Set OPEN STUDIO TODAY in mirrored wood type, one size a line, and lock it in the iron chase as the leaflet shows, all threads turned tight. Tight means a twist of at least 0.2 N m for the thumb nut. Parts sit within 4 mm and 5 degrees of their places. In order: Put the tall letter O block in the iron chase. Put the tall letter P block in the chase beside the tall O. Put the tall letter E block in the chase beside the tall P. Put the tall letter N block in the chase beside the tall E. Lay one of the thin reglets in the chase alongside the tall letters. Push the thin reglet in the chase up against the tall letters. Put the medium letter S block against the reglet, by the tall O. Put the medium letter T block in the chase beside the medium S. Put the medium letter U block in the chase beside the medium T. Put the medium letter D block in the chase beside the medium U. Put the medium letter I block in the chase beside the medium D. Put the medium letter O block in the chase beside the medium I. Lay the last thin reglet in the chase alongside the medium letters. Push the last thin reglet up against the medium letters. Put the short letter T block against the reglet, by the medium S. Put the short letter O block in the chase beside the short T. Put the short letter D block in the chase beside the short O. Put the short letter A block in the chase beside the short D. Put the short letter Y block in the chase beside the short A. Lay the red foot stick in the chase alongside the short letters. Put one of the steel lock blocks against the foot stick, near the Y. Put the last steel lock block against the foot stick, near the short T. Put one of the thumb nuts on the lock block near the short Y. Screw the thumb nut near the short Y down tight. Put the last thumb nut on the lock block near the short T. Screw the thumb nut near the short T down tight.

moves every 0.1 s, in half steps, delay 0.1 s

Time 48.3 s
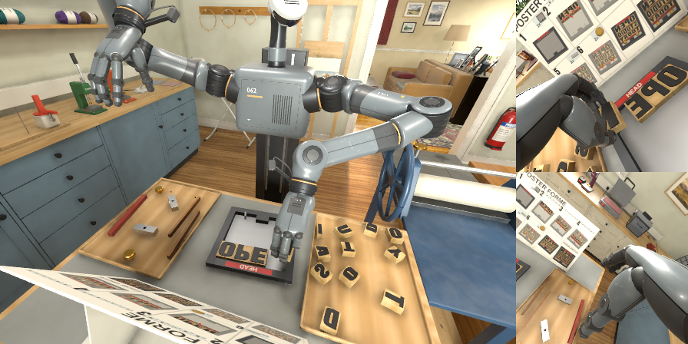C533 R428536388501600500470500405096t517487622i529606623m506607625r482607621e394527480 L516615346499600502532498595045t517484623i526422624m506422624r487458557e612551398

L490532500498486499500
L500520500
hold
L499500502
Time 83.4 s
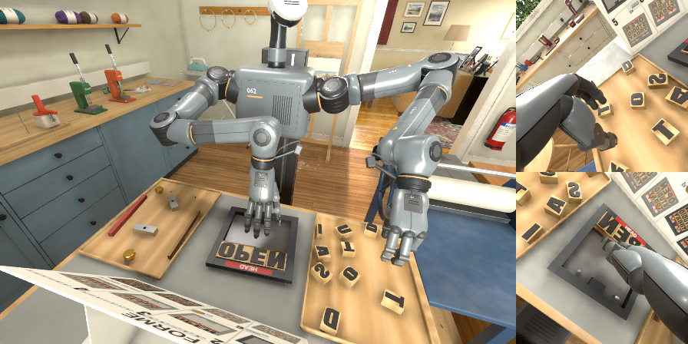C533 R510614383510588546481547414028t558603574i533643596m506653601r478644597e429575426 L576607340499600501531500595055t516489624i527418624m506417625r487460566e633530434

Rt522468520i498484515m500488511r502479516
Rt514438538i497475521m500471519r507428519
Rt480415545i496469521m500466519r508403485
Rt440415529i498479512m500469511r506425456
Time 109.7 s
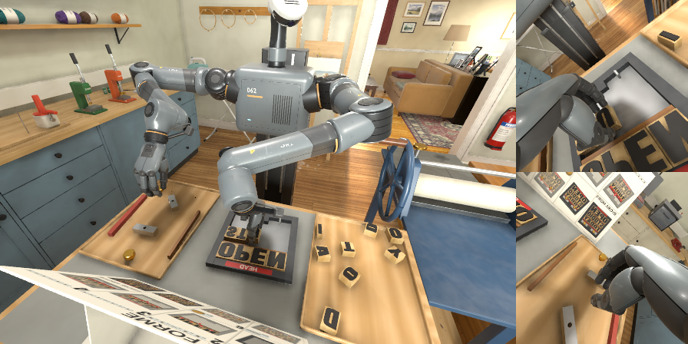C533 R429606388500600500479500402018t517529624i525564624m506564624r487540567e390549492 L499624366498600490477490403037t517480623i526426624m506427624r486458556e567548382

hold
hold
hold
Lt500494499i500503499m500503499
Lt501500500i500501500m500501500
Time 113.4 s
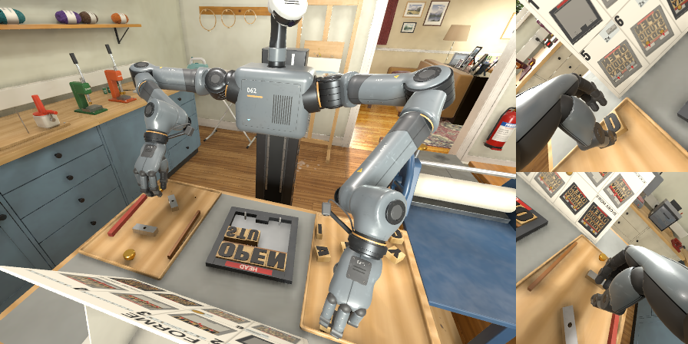C533 R429606388501600500479500402018t517529624i525564624m506564624r487540567e390549492 L539620310500600502547499588047t517485623i526422624m506421625r487460566e604534394

hold
L500498503500500500500
hold
L500500500
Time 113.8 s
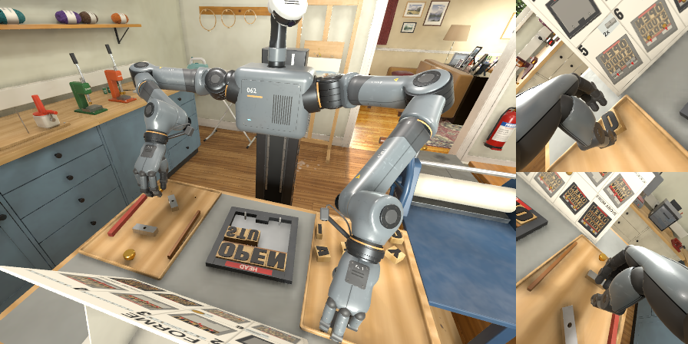C533 R429606388501600500479500402018t517529624i525564624m506564624r487540567e390549492 L539622310499600501547500589047t517485623i526422624m506421625r487460566e604535394

L500506500
L500514500e492502494
L500520500
L498520499
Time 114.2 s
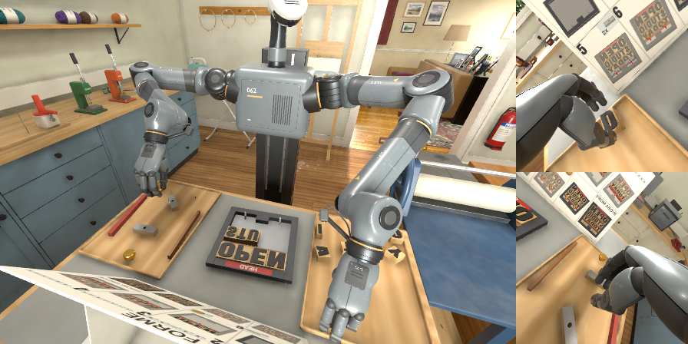C533 R429606387501600500479500402018t517529624i525564624m506564624r487540567e390549492 L539624310499600501546499589047t517485623i526422624m506421625r487460566e604535394

L500518500
hold
hold
hold
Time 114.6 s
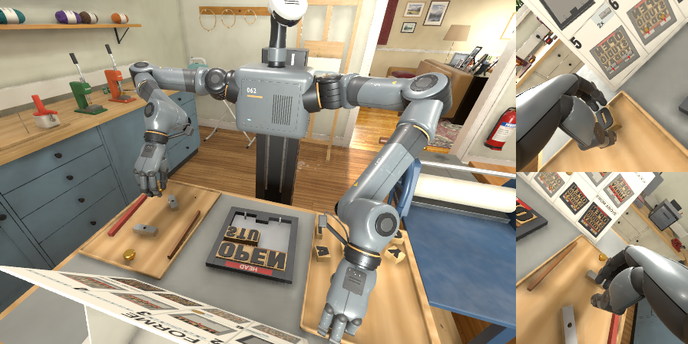C533 R429606387501600500479500402018t517529624i525564624m506564624r487540567e390549492 L539627310499600501547499588047t517485623i526422624m506421625r487460566e603537393

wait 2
Lt500495500i500504500m500505500
hold
Lt500495500i500504500m500505500
Lt500501500i500504500m500502500
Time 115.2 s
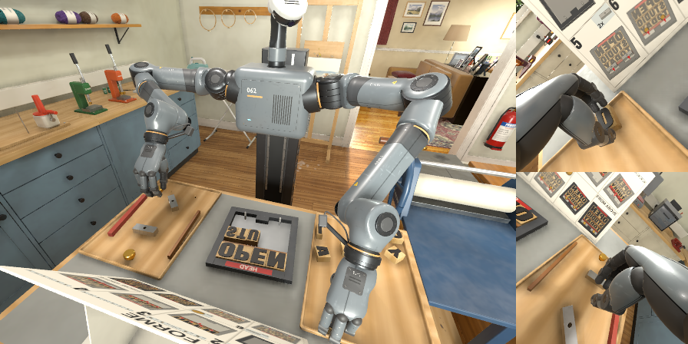C533 R429606387501600500479500402018t517529624i525564624m506564624r487540567e390549492 L539627310499600501547500588040t517482623i526425624m506425625r487460566e603537393

Lt500497499i500501500
Lt501491499i500502500m500504499r500500497
Lt501485498i500504499m500505498
Lt501487498r500500497
L500490500t501487498i499507499m500507498r500500497
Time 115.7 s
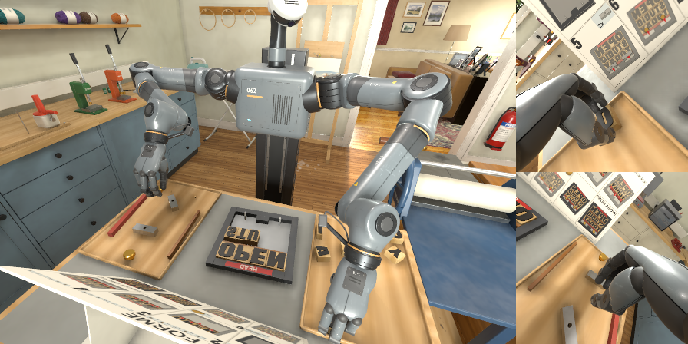C533 R429606387501600500479500402018t517529624i525564624m506564624r487540567e390549492 L539627310499600501547500588038t517480623i526426624m506426625r487460564e603537393

L500474500r500500497
L499456502500502500500r500500497
L497442508500508500500r500500497
L491444516500522500500
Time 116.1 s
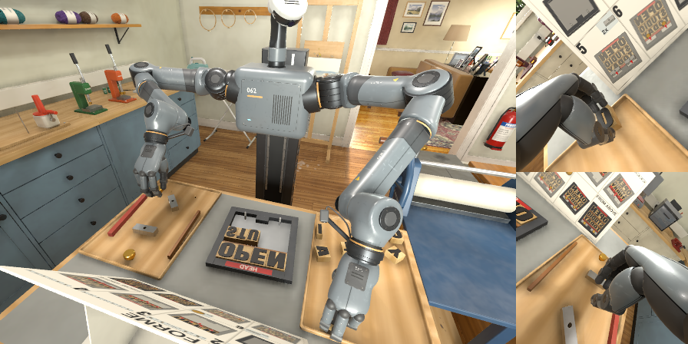C533 R429606387501600500479500402018t517529624i525564624m506564624r487540567e390549492 L539622310499600501547500588037t517480623i526426624m506426624r487460561e604535394

L484466525500540500500r500499498
L478486533501554498500
L476496539501564498500e512522501
L474500545501572498500r500499499e517548497
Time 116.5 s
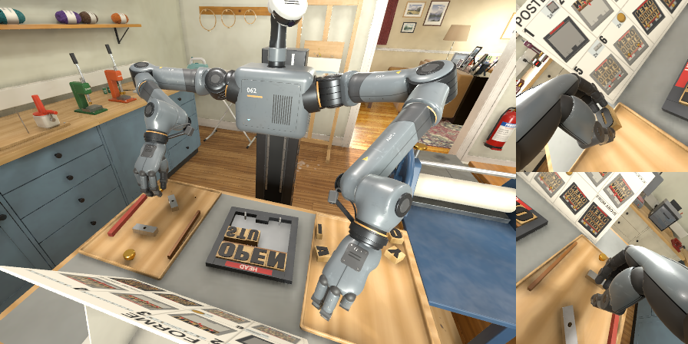C533 R429606388501600500479500402018t517529624i525564624m506564624r487540567e390549492 L536614315500600500569500573037t517480623i526426624m506426624r487459558e606531396

L471502553502582501500e506548492
L467500558502590501500
L462498559502594501500
L462500559503594500500
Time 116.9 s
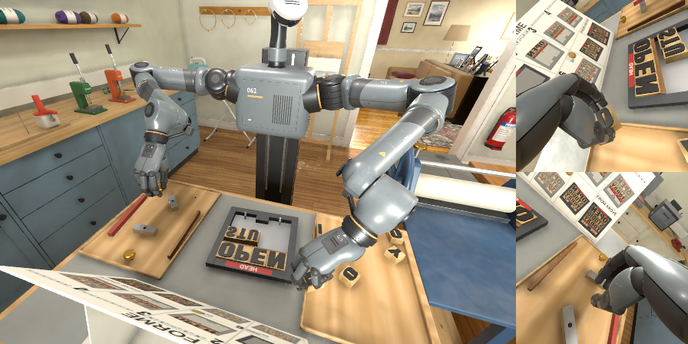C533 R429606387500600500479500402018t517529624i525564624m506564624r487540567e390549492 L529614326500600500598500522037t517480623i526426624m506426624r487458557e607539395

L463500560503594500500e453528470
L463500560501594498500e442520467
L465500558501594498500e437516471
L465500558501594498500e433516473
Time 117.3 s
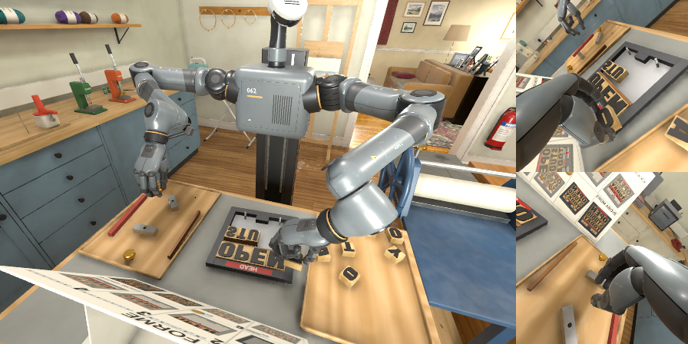C533 R429606387500600500479500402018t517529624i525564624m506564624r487540567e390549492 L521613339499600500589501454037t517480623i526426624m506426624r487458557e598545389

L463502560501594498500e431512476
L465502558501592498500
L465500558501592498500e429506482
L467502555500588497500e432498487
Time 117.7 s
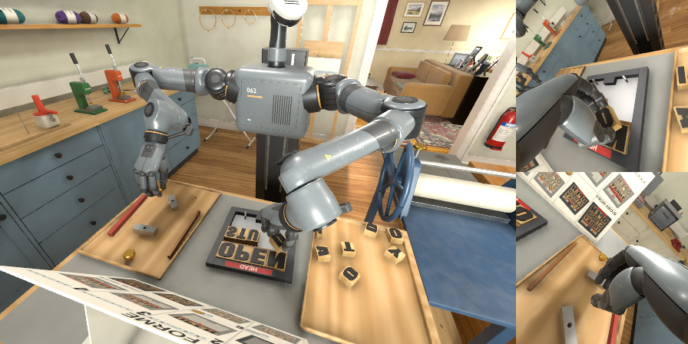C533 R429606387500600500479500402018t517529624i525564624m506564624r487540567e390549492 L513613351499600500539501408037t517480623i526426624m506426624r487458557e585548384

L473510547500574497500e443496493
L480520537500556497500
L488528523501534498500
L496532509500516500500
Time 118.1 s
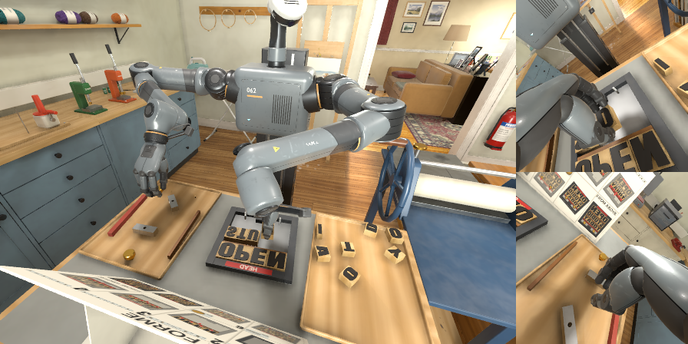C533 R428606388501600500479500402018t517529624i525564624m506564624r487540567e390549492 L507615362500600501484501401037t517480623i526426624m506426624r487458557e573548382

L499524502
hold
hold
hold
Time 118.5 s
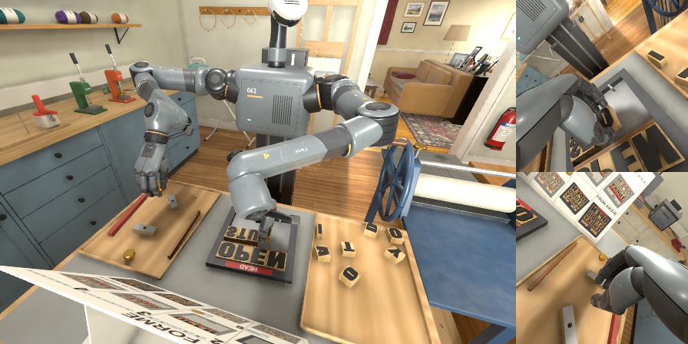C533 R429606387500600500479500402018t517529624i525564624m506564624r487540567e390549492 L507620363500600501477501403037t517480623i526426624m506426624r487458557e571551382

L502508504492500501500
L502518507484502501500
L502522507483502503500
L501520506485500504500
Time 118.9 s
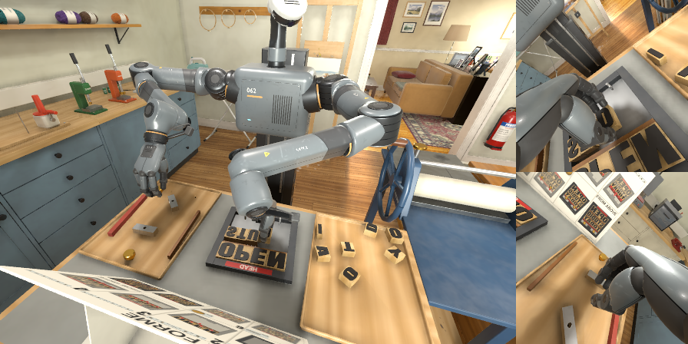C533 R429606387501600500479500402018t517529624i525564624m506564624r487540567e390549492 L507622363499600495477495403037t517480623i526426624m506426624r487458557e573550382

L498518503489500502500
L496514502
L496508502
L499504502
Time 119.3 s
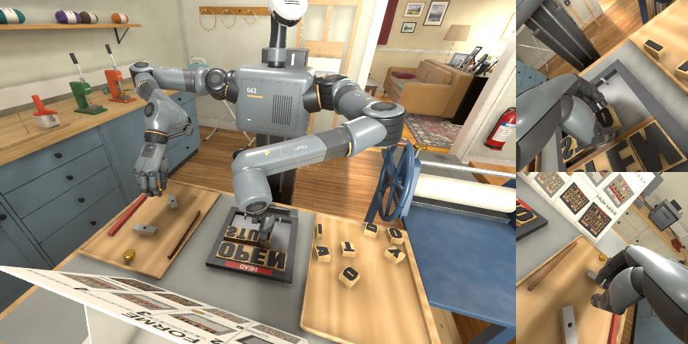C533 R429606388501600500479500402018t517529624i525564624m506564624r487540567e390549492 L507626364498599487477487404037t517480623i526426624m506426624r487458557e575551382

hold
hold
Lt500494499i500503499m500503499
L500500500t500499500i500499500m500501500
Lt500501500m500499500
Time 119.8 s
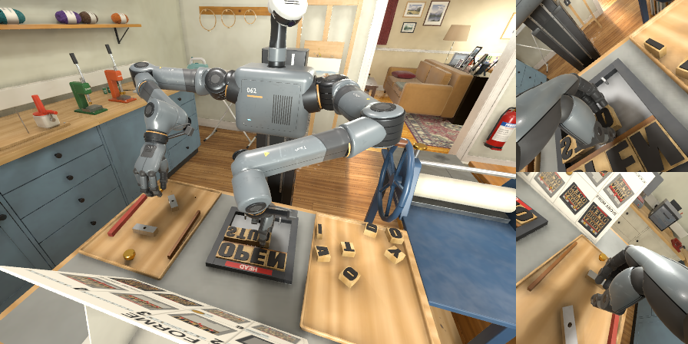C533 R429606388501600500479500402018t517529624i525564624m506564624r487540567e390549492 L506626364498599487477487404037t517480623i526426624m506427624r487458557e574551382

Lt500501500i500498500m500498500
Lt500502500i500498500m500497500
Lt500502500i500497500m500497500
Lt500503500
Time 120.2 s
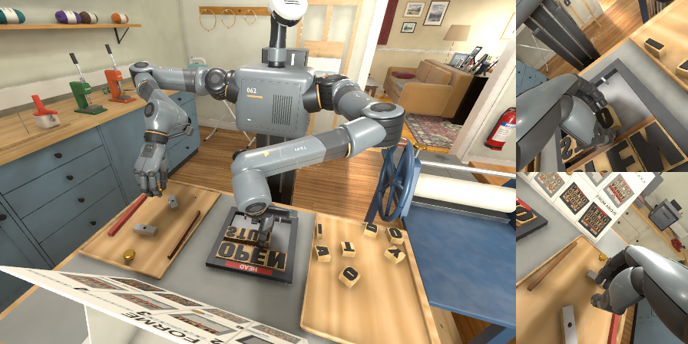C533 R429606387501600500479500402018t517529624i525564624m506564624r487540567e390549492 L506626364498599487477487404042t517483624i526424624m506424624r487458557e574551382

Lt500502500r500501504
L500490500m500499500r500502506
L500476500r500502506
L507466500r500500505e510474503
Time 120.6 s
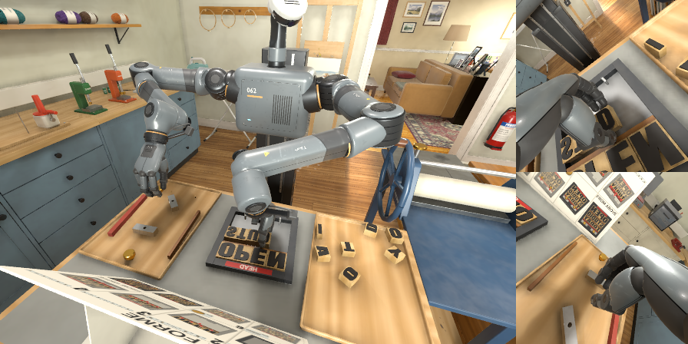C533 R429606387501600500479500402018t517529624i525564624m506564624r487540567e390549492 L506625364498599487477487404046t517485624i526422624m506422624r487459561e575551382

L518462503r500500504e522476504
L534466505503500500500e531480505
L551482508506498499500
L572494511508498499500
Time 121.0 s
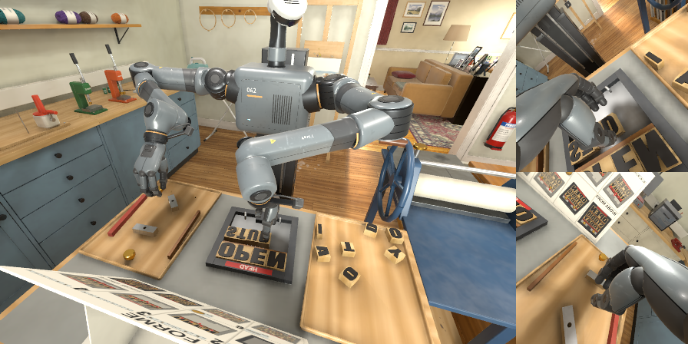C533 R428606388501600500479500402018t517529624i525564624m506564624r487540567e390549492 L510618365498599488476488404047t517485624i526422624m506422624r487460566e579546383

L593498516510498500500
L606500518511496498500e583486529
L609500518511496498500e578486532
L597502517510498497500e565486533
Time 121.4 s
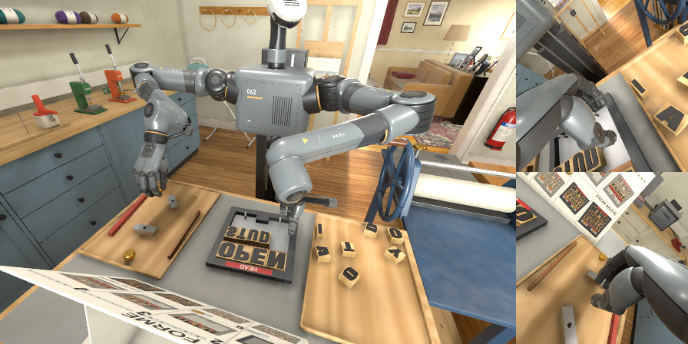C533 R429606387501600500479500402018t517529624i525564624m506564624r487540567e390549492 L529617368498600494479494402047t517485624i526422624m506421624r487460566e594544387

L578508512508498499500
L553514509506498499500
L531522505504500498500
L516522502
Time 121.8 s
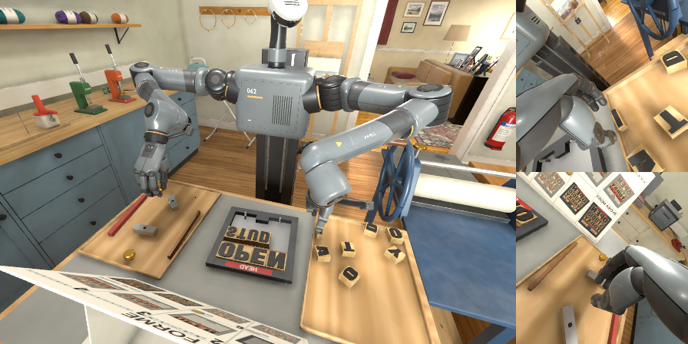C533 R429606388501600500479500402018t517529624i525564624m506564624r487540567e390549492 L546619371498600500480499402047t517485624i526422624m506421624r487460566e606543394

hold
hold
hold
L500510500
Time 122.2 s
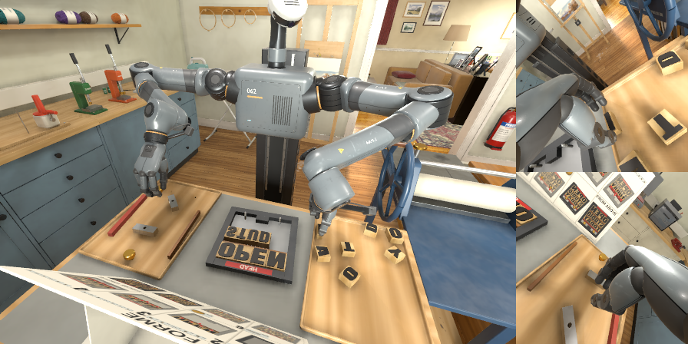C533 R429606387501600500479500402018t517529624i525564624m506564624r487540567e390549492 L548622372499600501480501402047t517485624i526422624m506421624r487460566e607544394

L500520500
L498522499
L498520499
L499512502
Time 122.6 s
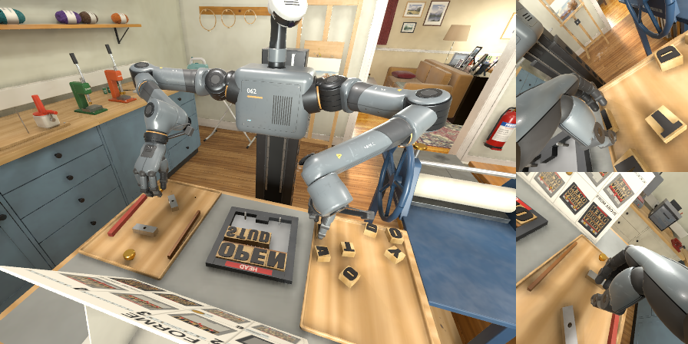C533 R429606387501600500479500402018t517529624i525564624m506564624r487540567e390549492 L547625371499600501480500402047t517485624i526422624m506421624r487460566e606545394

L500504503
hold
hold
Lt500497500i500502500m500503500
Lt500495500i500504500m500505500
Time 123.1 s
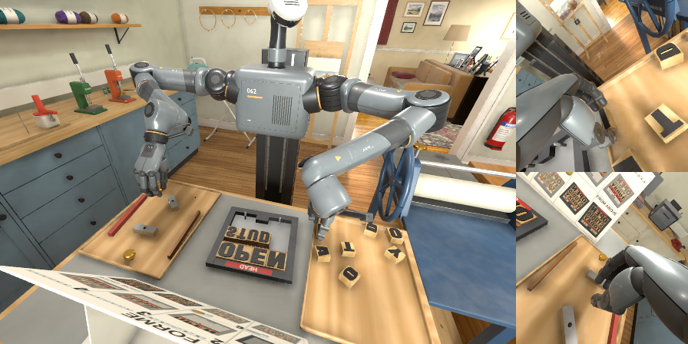C533 R429606388501600500479500402018t517529624i525564624m506564624r487540567e390549492 L547627372499600501480500402047t517485624i526422624m506421624r487460566e606546393

Lt500495500i500504500m500505500
Lt500499500i500500501m500501500
Lt501495499i500502500m500502499r500500499
Lt501490498i500505499m500504499r500500497
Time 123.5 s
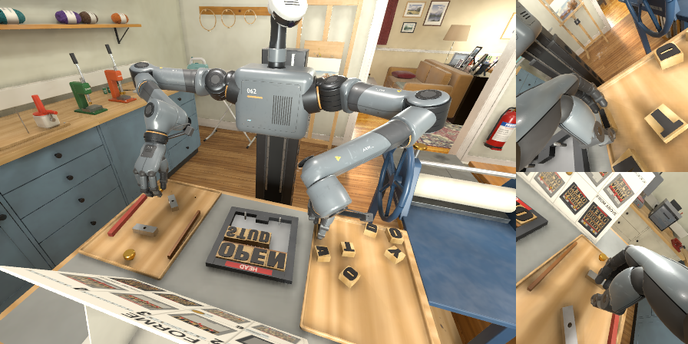C533 R429606387501600500479500402018t517529624i525564624m506564624r487540567e390549492 L547627372499600501480500402040t517482624i526425625m506426625r487460566e606546393

L500498500t501487498i500506499m500505499
L500486500t500489498m500505499r500500497
L498470499t501488498i499507499m500507498r500500497
L494454498r500500497
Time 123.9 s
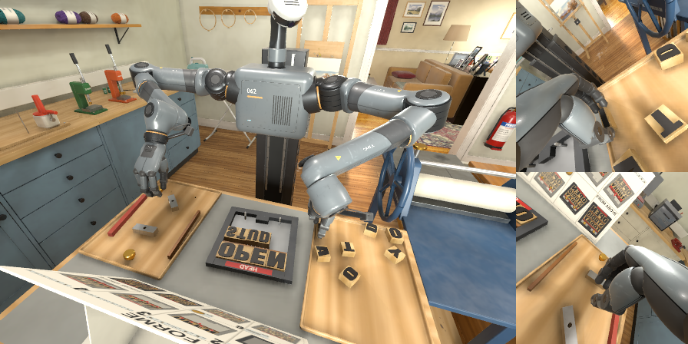C533 R429606387501600500479500402018t517529624i525564624m506564624r487540567e390549492 L547625372499600501480500402037t517479623i526425625m506426624r487460563e606546394

L487448498r500500497
L470460493
L451476486m500506499r500499497e464496478
L428490479t501492499i500505499m500504499e440504466
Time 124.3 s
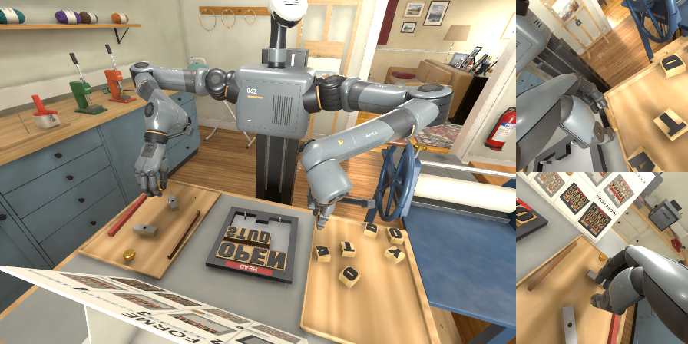C533 R429606388500600500479500402018t517529624i525564624m506564624r487540567e390549492 L544616371499600500480500402037t517479623i526426625m506427624r487460560e605543393

L412498475500502500500e421508462
L405500475500504500500t501491499r500499499
L407498474m500505499
L421504479499502502500t501488498i500506499r500499499
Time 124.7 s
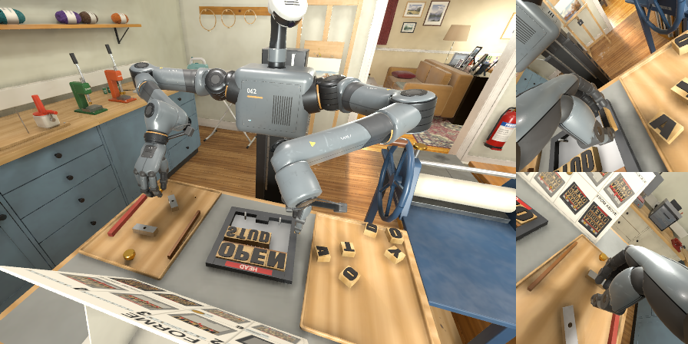C533 R429606387501600500479500402018t517529624i525564624m506564624r487540567e390549492 L527615366500600501478501402037t517480623i526426624m506427624r487459557e590545386

L442514485t501487498m500506499r500499499
L465524490t501488498
L484528495
L496518499t501491499i500505500m500504499
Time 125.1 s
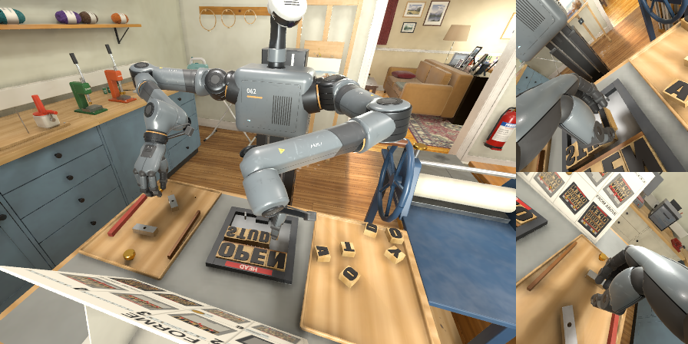C533 R428606388500600500479500402018t517529624i525564624m506564624r487540567e390549492 L513617362500600501477501403037t516480623i526426624m506427624r486457556e576549382

Lt501493499i500503500m500503499
L500500500
L500500500t501494499r500500501
L500500500499500502500
